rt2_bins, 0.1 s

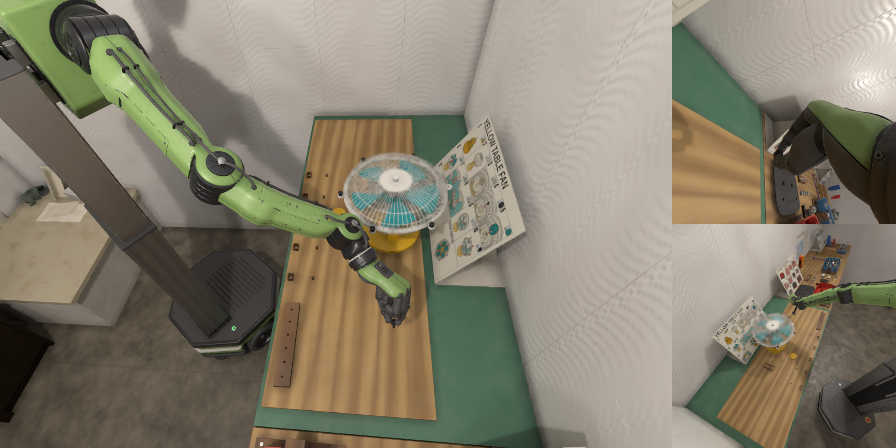R 151 -843 151, -44 -41 -80, 29 -91 31, 0, tips 16 36 124, 17 57 126, 6 45 63, -10 43 56. Base. Camera -119 -984 887, 41 45 -79, 67 -74 -7

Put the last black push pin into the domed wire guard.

0 129 128 133 126 123 115 255 128 128 128 128 128 128 128 128 128 128 128 128 128 128 128
